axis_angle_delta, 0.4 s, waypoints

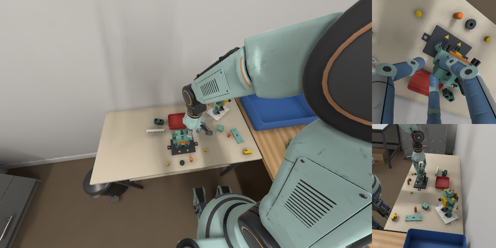R 332 155 166, -1 1 -100, -8 100 1, 26, tips 0 -25 147, 16 9 151, -16 9 150. Base. Camera 43 206 705, 53 -3 -85, -6 -100 0

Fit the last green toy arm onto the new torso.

position: 0.1 0.0 -0.8; rotation: 0.32 -0.92 -0.22 0.1; gripper: 1.1; thumb: 0.0 0.1 0.0; index: -0.5 -0.1 -0.2; middle: 0.5 -0.1 -0.2
